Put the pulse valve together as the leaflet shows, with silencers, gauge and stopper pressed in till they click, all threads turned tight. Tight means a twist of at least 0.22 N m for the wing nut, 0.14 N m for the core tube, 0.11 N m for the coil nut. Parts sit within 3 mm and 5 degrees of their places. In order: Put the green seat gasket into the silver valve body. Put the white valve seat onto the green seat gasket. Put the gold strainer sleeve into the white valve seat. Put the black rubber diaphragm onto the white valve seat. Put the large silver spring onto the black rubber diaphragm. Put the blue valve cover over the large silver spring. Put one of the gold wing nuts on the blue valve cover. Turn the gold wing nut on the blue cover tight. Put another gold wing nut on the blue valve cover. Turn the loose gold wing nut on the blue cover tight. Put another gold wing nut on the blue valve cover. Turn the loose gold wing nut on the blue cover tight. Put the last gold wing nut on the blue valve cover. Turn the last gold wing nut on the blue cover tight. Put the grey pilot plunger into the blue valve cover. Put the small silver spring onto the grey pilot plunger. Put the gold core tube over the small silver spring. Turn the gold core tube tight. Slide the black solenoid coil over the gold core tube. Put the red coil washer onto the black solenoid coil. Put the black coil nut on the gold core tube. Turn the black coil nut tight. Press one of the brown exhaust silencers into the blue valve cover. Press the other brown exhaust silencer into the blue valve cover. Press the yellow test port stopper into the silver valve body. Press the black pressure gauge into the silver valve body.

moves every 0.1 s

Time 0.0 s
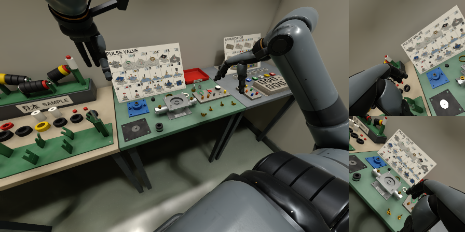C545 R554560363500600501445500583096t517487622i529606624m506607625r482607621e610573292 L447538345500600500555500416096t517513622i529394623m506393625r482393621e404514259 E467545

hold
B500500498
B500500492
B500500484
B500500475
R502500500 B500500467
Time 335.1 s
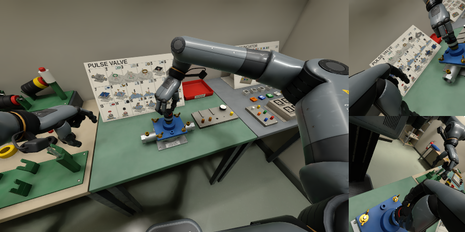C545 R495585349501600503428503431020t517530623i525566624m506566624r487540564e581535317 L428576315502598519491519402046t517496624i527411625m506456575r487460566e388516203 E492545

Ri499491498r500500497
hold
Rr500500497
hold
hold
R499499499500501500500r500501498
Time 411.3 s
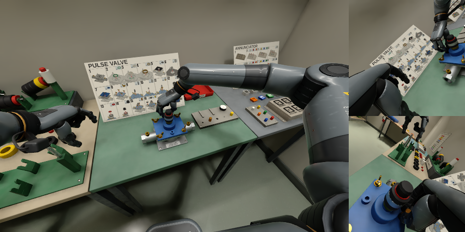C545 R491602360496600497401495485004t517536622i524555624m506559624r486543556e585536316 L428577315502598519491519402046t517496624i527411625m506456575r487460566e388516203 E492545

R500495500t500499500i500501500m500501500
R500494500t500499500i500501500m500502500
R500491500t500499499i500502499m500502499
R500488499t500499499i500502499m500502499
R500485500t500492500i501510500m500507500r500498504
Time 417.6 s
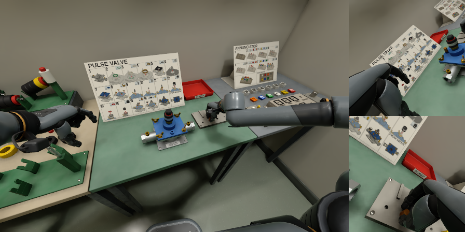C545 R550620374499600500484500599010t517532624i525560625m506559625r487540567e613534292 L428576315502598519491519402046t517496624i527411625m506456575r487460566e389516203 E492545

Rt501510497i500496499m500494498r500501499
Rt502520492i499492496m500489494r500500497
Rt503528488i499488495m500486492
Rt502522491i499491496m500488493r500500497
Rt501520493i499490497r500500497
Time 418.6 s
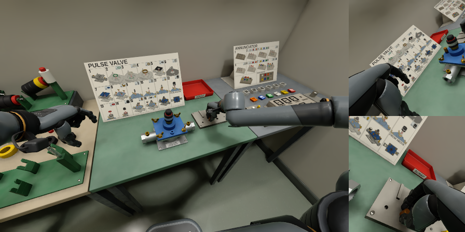C545 R549620374499600500484500599006t517535623i524558624m506557625r487540559e613534292 L428576315502598519491519402046t517496624i527411625m506456575r487460566e388516203 E492545

R500492500t501514495i500494497m500491495
R499490499500501500500t501513496i500495498m500491496
R496484497500506500500t501512496r500501499
R491477494500511500500t501514495i500494498m500491495r500502499
R485475490500515500500m500490495
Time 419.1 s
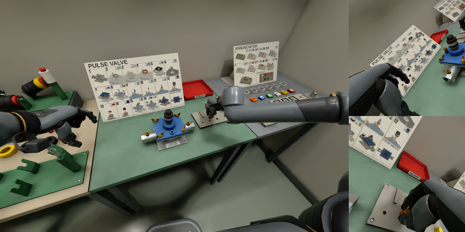C545 R547612372499600500496500600006t517535623i525558624m506557625r486542556e613531291 L428577315502598519491519402046t517496624i527411625m506456575r487460566e388516203 E492545

R480474487501517499500t501516495i499493498
R475477485500517499500t501519493i499491497m500488494
R473481483500517500500t502522491i499489496m500486493e485492516
R471485482500517500500t502523491e482491519
R470486481500517499500t502522491i499490496
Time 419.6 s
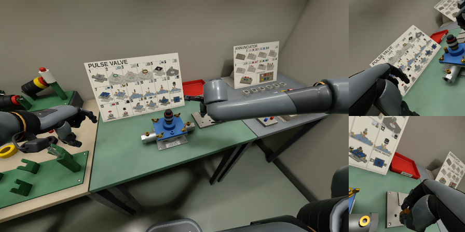C545 R534601363500600501528499596006t517535623i524558624m506557625r486543556e606527297 L428576315502598519491519402046t517496624i527411625m506456575r487460566e388516203 E492545

R470488481500517499500
R470488481500517500500t502521492m500487493
R470488481500517500500t502520492i499491496
R470489481500517499500t501519493
R470489481500517499500i499492497m500488494e463492521
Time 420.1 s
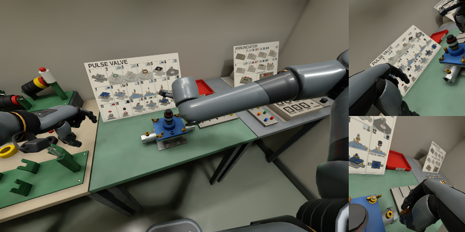C545 R518595353501600502557498582006t517535623i524558624m506557624r486543556e591525310 L428576315502598519491519402046t517496624i527411625m506456575r487460566e388516203 E492545

R470490481500517500500e462492518
R469491480500517500500e461494516
R469493480500517500500e458490513
R470497480500517500500e454483508
R471502481500517500500e453480503
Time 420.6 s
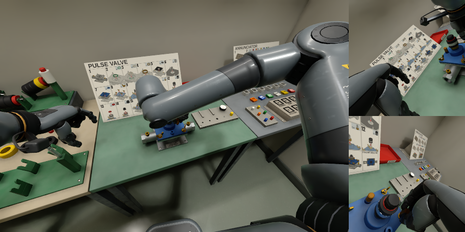C545 R502592342502600502580497560006t517535623i525558624m506558625r486543556e569519317 L428577315502598519491519402046t517496624i527411625m506456575r487460566e388516203 E492545

R478511486500515500500e459486501
R487517492500512500500e469493500
R495513497500507500500e484497500
hold
Rt501516494i499493497
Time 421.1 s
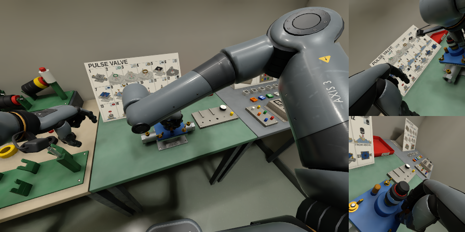C545 R497597339503600502588497548006t517535623i525558624m506558625r486543556e555515317 L428576315502598519491519402046t517496624i527411625m506456575r487460566e389516203 E492545

Rt501512496i500495498m500490495
hold
R501502500t501513495i500494498
R502504501499500500500t501515495
R503505501m500489495
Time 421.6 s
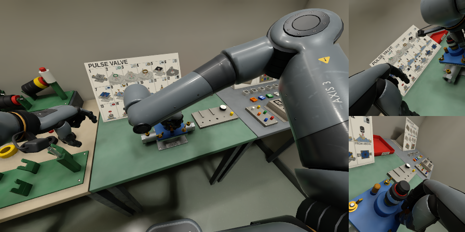C545 R497598339503600501588497548006t517535623i525558624m506557624r486543556e556515317 L428576315502598519491519402046t517496624i527411625m506456575r487460566e389516203 E492545

R502504500499500500500t501517494i499493498m500488494
R500504500
R500503500
R500502500
R500502500
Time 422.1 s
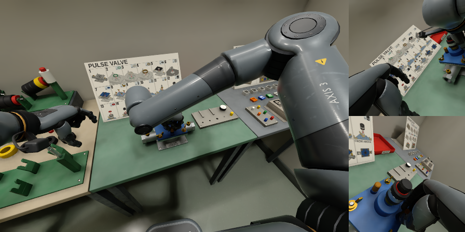C545 R498600339503600500588497548006t517535623i524558624m506557624r486543556e556516318 L428576315502598519491519402046t517496624i527411625m506456575r487460566e389516203 E492545

R500502500
R500503500t501516494m500489494
R500503500
R500502500
R500501500
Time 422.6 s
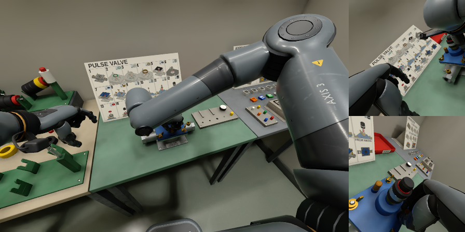C545 R498601339503600500588497548006t517535623i524558624m506557624r486543556e556517318 L428576315502598519491519402046t517496624i527411625m506456575r487460566e389516203 E492545

hold
hold
R500503500t501519493i499492497m500487493
R500506500t501521492i499491496m500486493
R500509500t502524491i499490496m500485492
R500512500t502527488i499488495m500484491
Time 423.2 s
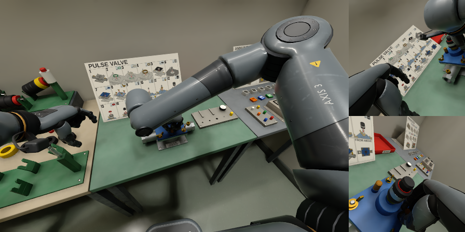C545 R497602340503600501588497548006t517535623i524557623m506557624r486543556e555518319 L428576315502598519491519402046t517496624i527411625m506456575r487460566e388516204 E492545

R501514500t503530486i499487495m500482490
R500515500t505533484i499486494m500483491 L500501502
R500515500
R501516500
hold
R501515500
R501510500
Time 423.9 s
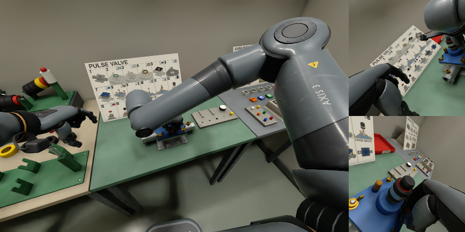C545 R497602340503600502588496548005t517536622i524557623m506558624r486543556e555518320 L428576315502598519491519402046t517496624i527411625m506456575r487460566e388516205 E492545

R501506500
R501501500
R501498500499500500500
R501497500
Rt504529487i499487495m500484492
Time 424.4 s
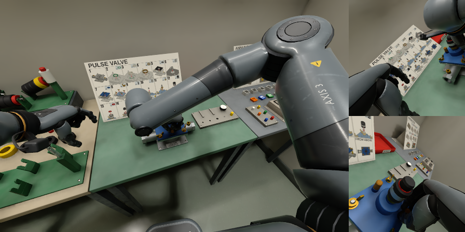C545 R498601339503600500588497548005t517536622i524558624m506558624r486543556e556518318 L428576315502598519491519402046t517496624i527411625m506456575r487460566e389516203 E492545

Rt504530485i499486494m500483491
Rt504532484i499485493m500482490
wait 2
Rt502517494i499492498m500491496
R500497500t501500500i500500501m500499500
R501496500t500499500i500501500m500501500
R500495500t500499499i500501499m500502499
R500492500t500499499i500502499m500502499e499491496
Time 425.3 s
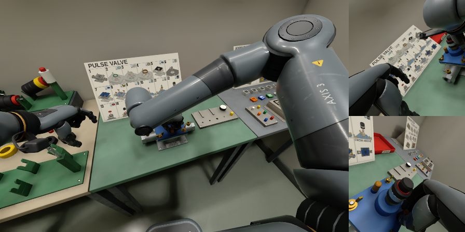C545 R498600339503600500588497548010t517533623i525559624m506560625r486543556e556517318 L428576315502598519491519402046t517496624i527411625m506456575r487460566e389516203 E492545

R500488500t500499500i500503500m500503500e498486494
R500484499t500493500i501508500m500508500r500499504e498482492
R500484499t500493501i501507501r500497506e499485493
R500490500r500497507
R500497500r500499506
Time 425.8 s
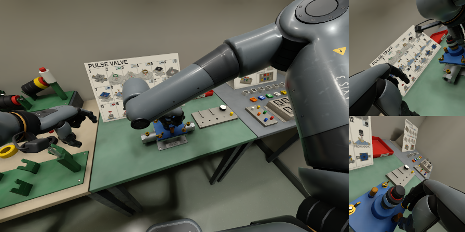C545 R498594339503600500588497548024t517526623i525567624m506568624r487540562e555510315 L428577315502598519491519402046t517496624i527411625m506456575r487460566e389516204 E492545

Rr500500504
Rr500500503
R502500500t500498500i500503500m500502500
R509496504500497500500r500500501
R519494510500495500500
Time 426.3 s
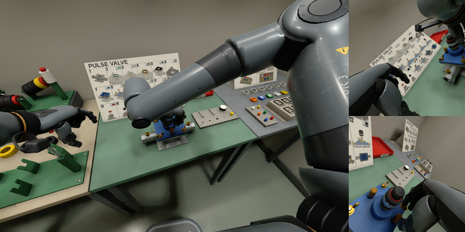C545 R499593340503600500587497549029t517524623i526570625m506570624r487540566e557510315 L428577315502598519491519402046t517496624i527411625m506456575r487460566e389516204 E492545

R531498517500493500500
R541505521500491500500
R546510523500490500500
R546511524500489501500e543504487
R546511524500489501500
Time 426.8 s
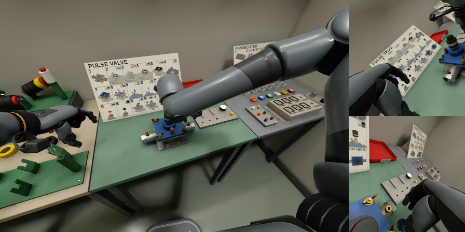C545 R519596351502600500577498563030t517524623i526570625m506570624r487540567e578511310 L428577315502598519491519402046t517496624i527411625m506456575r487460566e388516203 E492545

R545511523500490500500
R545512523500490500500
R545512524500490500500
R546512524500490500500e530509480
R546512523501490500500e527508479
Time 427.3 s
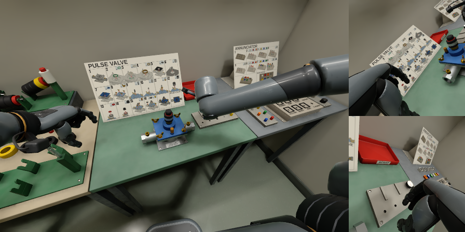C545 R543602364502600499564499577030t517524623i526570625m506570624r487540567e598516301 L428577315502598519491519402046t517496624i527411625m506456575r487460566e388516203 E492545

R546511523501490500500
R545511523500490500500
R545511524500490501500e522516482
R545512524500490501500
R545512523500490500500
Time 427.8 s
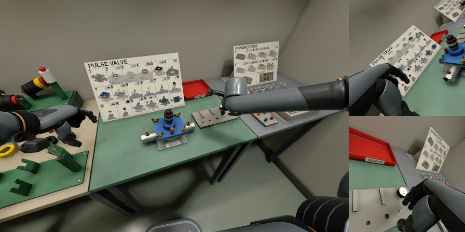C545 R568608377501600500548500588030t517524623i526570625m506570624r487540567e610523291 L428576315502598519491519402046t517496624i527411625m506456575r487460566e389516203 E492545

R542510521501490500500
R535508518501492500500
R526506514500494500500
R514503508
hold
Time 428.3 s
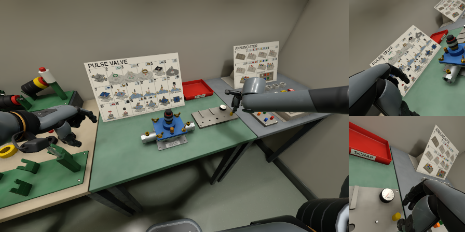C545 R584612386501600499536500593030t517524623i526570625m506570624r487540567e612526289 L428576315502598519491519402046t517496624i527411625m506456575r487460566e388516203 E492545

R500500500501500500500
hold
R500500499
R499501500
R498506500500500501500
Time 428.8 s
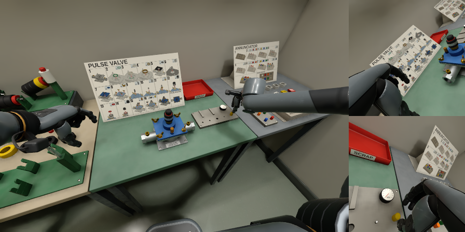C545 R584612386501600500536499593030t517524623i526570625m506570624r487540567e612526289 L428576315502598519491519402046t517496624i527411625m506456575r487460566e388516203 E492545

R498512500
R498516500
R499517500
R499515500
R500510500
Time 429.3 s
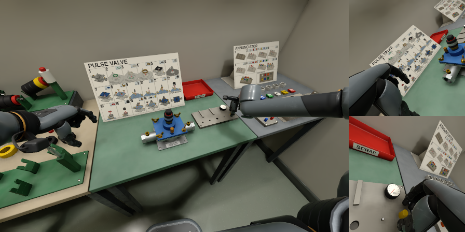C545 R583620386500600500536500593030t517524623i526570625m506570624r487540567e612529291 L428576315502598519491519402046t517496624i527411625m506456575r487460566e388516203 E492545

R500505500
hold
hold
hold
Rt500505500i500495500m500495500
hold
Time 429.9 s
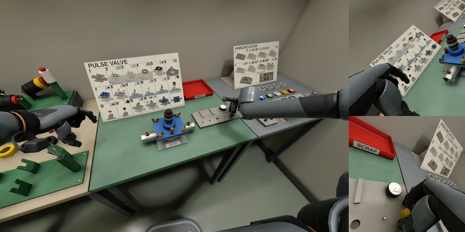C545 R583621386500600500536500593026t517526623i525568625m506568624r487540567e611529292 L428576315502598519491519402046t517496624i527411625m506456575r487460566e389516203 E492545

Ri500495500
Rt500504500i500495500m500495500
Ri500495500m500495500
Rt500503500i500495500m500495500
Rt500503500i500495500m500495500
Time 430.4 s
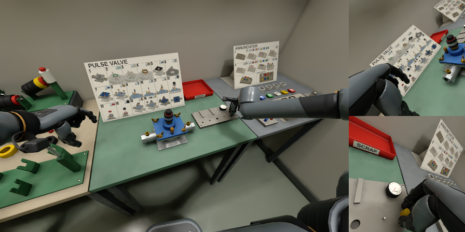C545 R583621386500600500536500593013t517531623i525561625m506561624r487540567e611529292 L428576315502598519491519402046t517496624i527411625m506456575r487460566e389516203 E492545

Rt500504500i500495500m500496500
Rm500497500
Rt500506499i500497499m500498499
Rt502519493i499491496m500492495r500500498
Rt503529487i499486493m500487492r500500497
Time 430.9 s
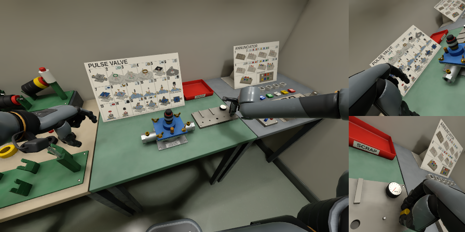C545 R583621386500600500536500593007t517534623i524557624m506558624r487540566e611529292 L428576315502598519491519402046t517496624i527411625m506456575r487460566e389516203 E492545

Rt503526489i499487495m500488494
Rt503526489i499486495m500486494r500500497
Rt503527488i499484494m500485493r500500497
hold
Rt503524490i499486495m500487494r500500497
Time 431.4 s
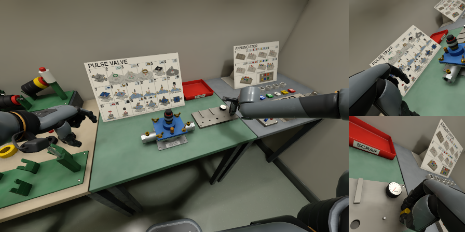C545 R583621386500600500536500593005t517535623i524557624m506557624r487540561e611529292 L428576315502598519491519402046t517496624i527411625m506456575r487460566e389516203 E492545

R500498500t502520492i499488496m500489495
R500496500t502519493i499489496m500490495r500500497
R500494500t502517494i499490496m500491496r500501498
R500493500t502515495i499491496r500501498
R495490498500501500500t502514495i499492496m500492496
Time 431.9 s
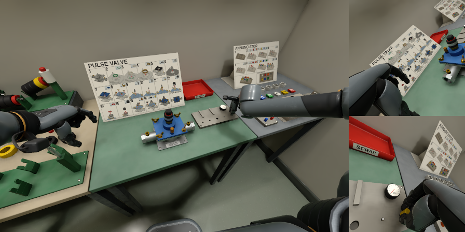C545 R583619386500600500536500593006t517534623i524557625m506557624r487541558e612529291 L428576315502598519491519402046t517496624i527411625m506456575r487460566e389516203 E492545

R487486495t501513495i499492497r500501499
R476484491500502500500t501515495
R465485486501503500500t502520493i499490496m500490495r500501499
R457487483501503500500t503523491i499488495m500489494r500501499
R454488482500503500500
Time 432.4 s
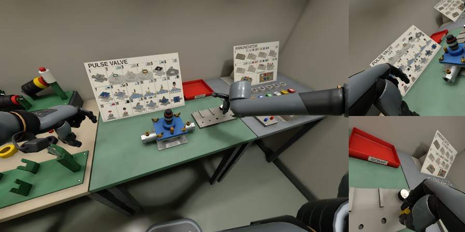C545 R566611379500600502540499592006t517534623i524557624m506557624r486543556e611526291 L428576315502598519491519402046t517496624i527411625m506456575r487460566e388516203 E492545

R454489481500504499500
R454489481500504500500e485493516
R453489481500503500500e483492517
R453489481500503500500e480493519
R453490481500503500500e478494520
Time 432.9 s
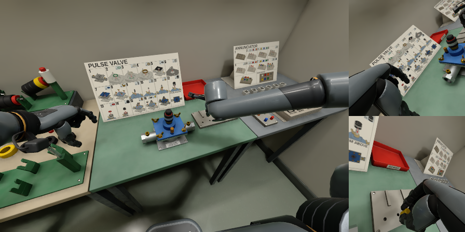C545 R542605368501600502546498589006t517535623i524557624m506557624r486543556e603523299 L428576315502598519491519402046t517496624i527411625m506456575r487460566e389516203 E492545

R454489482501503500500t502521492i499489496m500489495e474493521
R454490482501503499500e472493521
R456492482500503499500e468494521
R462497484500503500500
R472503489500502500500t502519493m500490495
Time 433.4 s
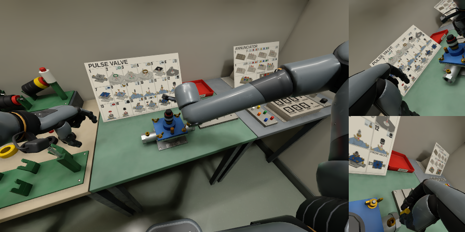C545 R520602359502600504551496586006t517535623i524557624m506557624r486543556e588521310 L428577315502598519491519402046t517496624i527411625m506456575r487460566e389516203 E492545

R484506494
R494504497i499490496
hold
Rt502518493
hold
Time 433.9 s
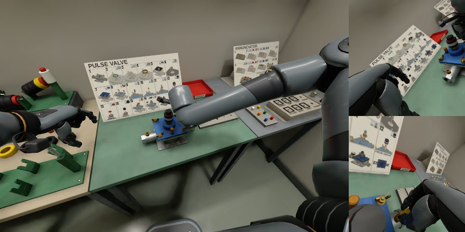C545 R517603358502600503551496586006t517535623i524557624m506557624r486543556e584522313 L428577315502598519491519402046t517496624i527411625m506456575r487460566e388516203 E492545

R501501500500500501500
R501504500
R502506500501501501500t502520493
R502506500
R501504500501500501500
